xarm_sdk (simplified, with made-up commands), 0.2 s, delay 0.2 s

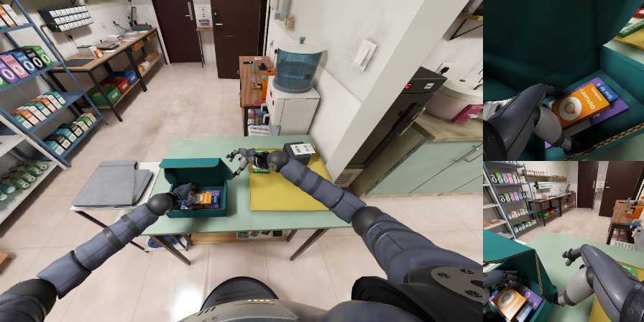R 575 -30 957, 0 66 -75, 99 11 10, 74, tips 12 6 125, 24 102 126, 6 87 125, -10 40 66, -22 39 59. L 513 157 816, 2 -21 -98, -99 10 -5, 96, tips 15 12 122, 24 -107 124, 6 -106 125, -10 -40 66, -21 -39 60. Base. Head -8 48. Camera 124 -11 1488, 67 -9 -74, -13 -99 0
right.set_servo_cartesian([574.8, -30.1, 956.7, 172.4, -40.8, 101.2])
right.set_gripper_position(651)
right.move_thumb(12.3, 5.8, 124.8)
right.move_index(23.9, 101.9, 125.6)
right.move_middle(6.4, 86.8, 125.3)
right.move_ring(-9.8, 40.1, 65.8)
right.move_little(-21.6, 39.2, 59.4)
left.set_servo_cartesian([513.5, 156.7, 816.4, -177.3, -11.9, -96.1])
left.set_gripper_position(850)
left.move_thumb(15.2, 12.3, 122.3)
left.move_index(23.6, -106.7, 123.8)
left.move_middle(6.3, -105.8, 125.1)
left.move_ring(-9.6, -39.9, 66.0)
left.move_little(-21.0, -38.9, 59.9)
base.move(0.0, 0.0, 0.0)
head.move(-7.6, 48.0)

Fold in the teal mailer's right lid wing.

right.set_servo_cartesian([560.9, 10.1, 957.9, 177.3, -48.1, 111.4])
right.set_gripper_position(601)
right.move_thumb(14.5, 9.3, 124.7)
right.move_index(24.2, 104.2, 125.3)
right.move_middle(6.4, 78.7, 125.3)
right.move_ring(-9.8, 40.2, 65.9)
right.move_little(-20.9, 39.3, 58.8)
left.set_servo_cartesian([512.5, 156.5, 801.9, -178.6, -12.1, -96.0])
left.move_thumb(15.3, 7.5, 123.4)
left.move_index(23.6, -105.4, 124.0)
left.move_middle(6.1, -109.6, 125.5)
left.move_ring(-9.6, -39.7, 65.3)
left.move_little(-20.7, -38.8, 60.1)
head.move(-7.5, 48.0)
